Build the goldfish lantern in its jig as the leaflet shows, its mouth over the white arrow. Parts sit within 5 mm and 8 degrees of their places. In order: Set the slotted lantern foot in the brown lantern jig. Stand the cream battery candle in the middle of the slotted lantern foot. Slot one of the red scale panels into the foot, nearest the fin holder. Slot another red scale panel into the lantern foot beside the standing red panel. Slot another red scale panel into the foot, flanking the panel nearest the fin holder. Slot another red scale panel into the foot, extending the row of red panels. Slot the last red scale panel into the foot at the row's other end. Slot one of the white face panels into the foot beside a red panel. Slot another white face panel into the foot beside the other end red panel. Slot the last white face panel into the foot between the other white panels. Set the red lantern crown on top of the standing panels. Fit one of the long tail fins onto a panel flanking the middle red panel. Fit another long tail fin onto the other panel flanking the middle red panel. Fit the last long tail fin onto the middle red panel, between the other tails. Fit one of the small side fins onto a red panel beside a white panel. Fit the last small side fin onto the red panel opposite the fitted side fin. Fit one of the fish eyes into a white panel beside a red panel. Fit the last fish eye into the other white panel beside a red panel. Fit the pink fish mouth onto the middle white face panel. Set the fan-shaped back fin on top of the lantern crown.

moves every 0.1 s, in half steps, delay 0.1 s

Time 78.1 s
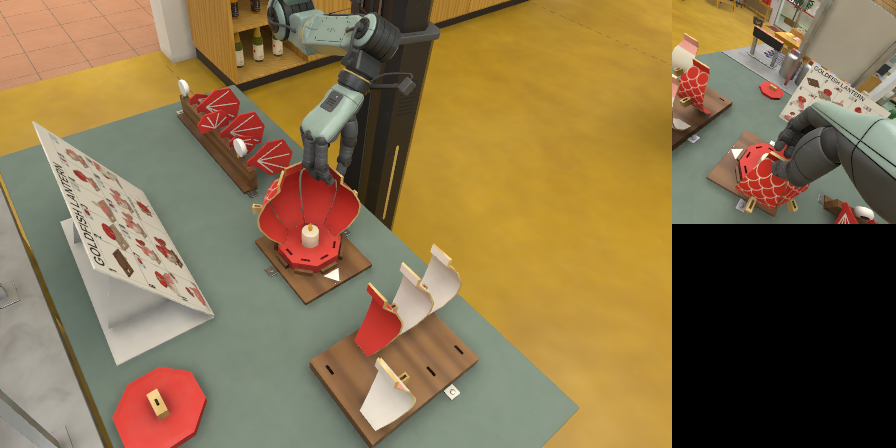C547 R509654427508599488422499438015t520539649i531574650m508573650r487551574e482621527

R500480500r500498504
R501462499500496500500
R509452489501484501500
R513452479503470503500
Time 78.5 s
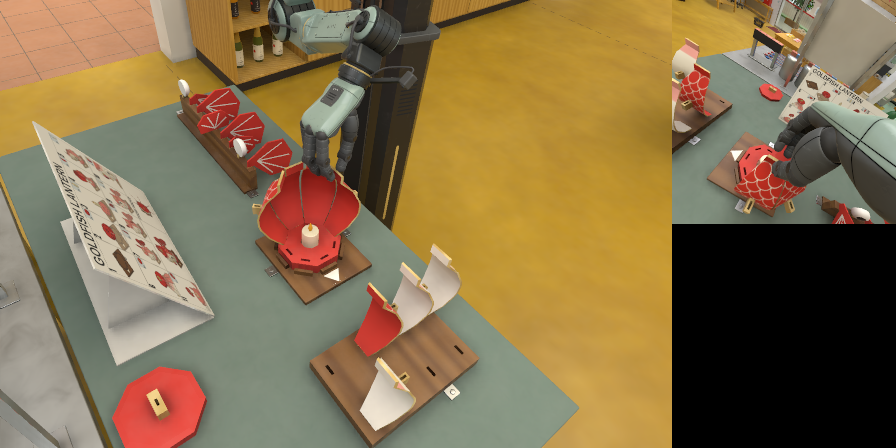C547 R509649427508599488423498437015t519539649i531573650m508573650r487548579e483621526

R514460472503460503500
R516468468503456503500
R516472465503454503500
R517476463504454504500
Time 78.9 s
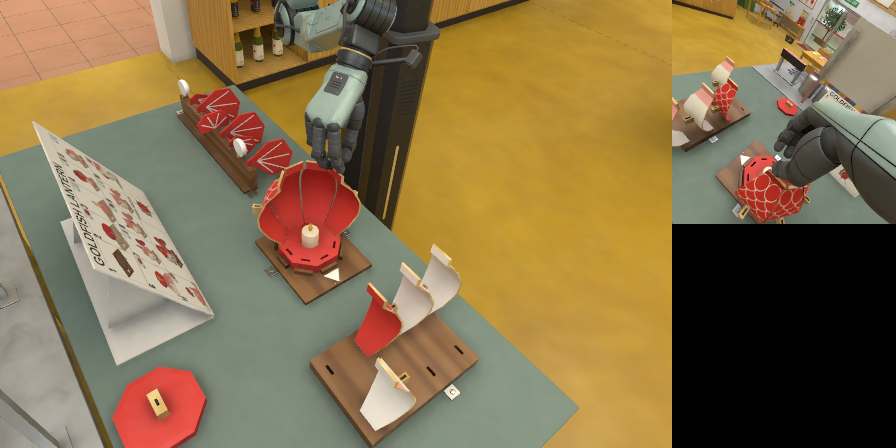C547 R513640420508599494447499415015t519539649i531573650m508573650r487548579e488622521

R517480461503454506500
R517480458501452504500
R517480455501452504500
R517482452501452504500
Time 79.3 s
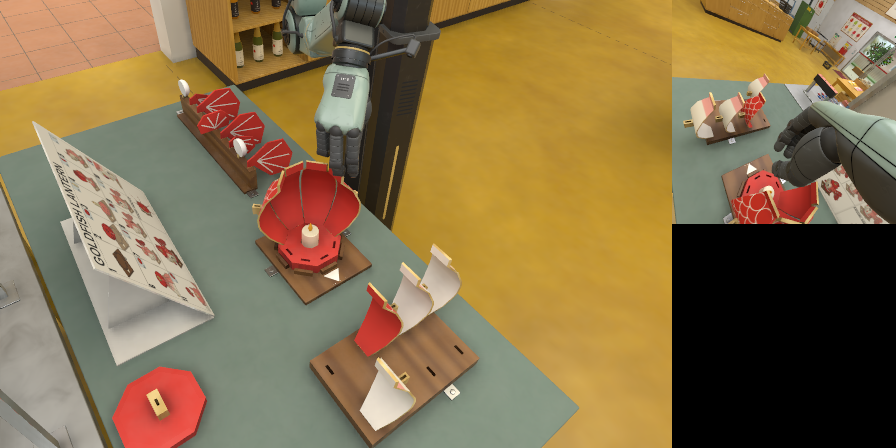C547 R516635411506600499481500402015t519539649i531573650m508573650r487548579e493623511

R517482446499450504500
R516484442499448504500
R516486439500448506500
R515488438500448506500
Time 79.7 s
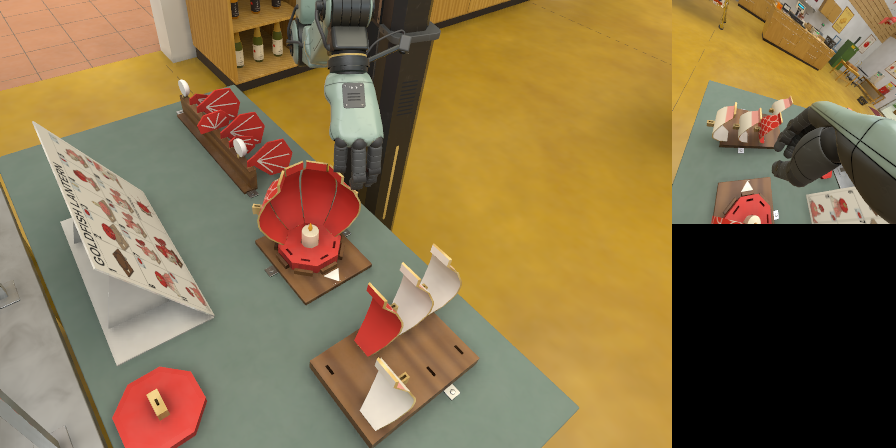C547 R520632401502600501515500401015t519539649i531573650m508573650r487548579e496623499

R515490438499448504500
R512494441499448504500
R510496445497448506500
R510498448496448504500
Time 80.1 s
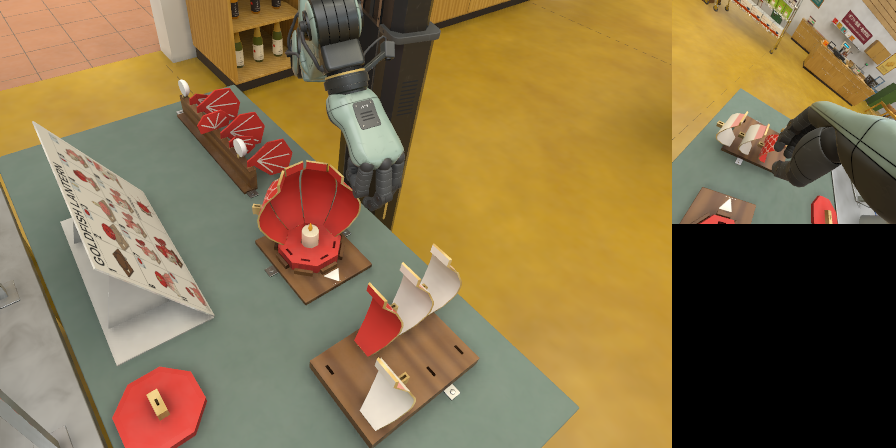C547 R523630386497600500557502418015t519539649i531573650m508573650r487548579e497619477

R507500453496448504500
R506504458496448504500
R504506462494448503500
R504508465494448503500
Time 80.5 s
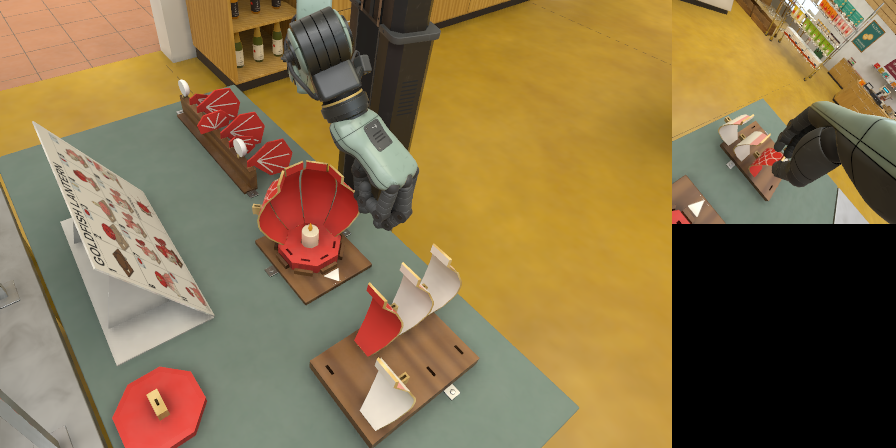C547 R524630376494600496582503443015t519539649i531573650m508573650r487548579e496615466

R504510467494448503500
R503512469494448503500
R502514473494448503500
R503514475496448501500
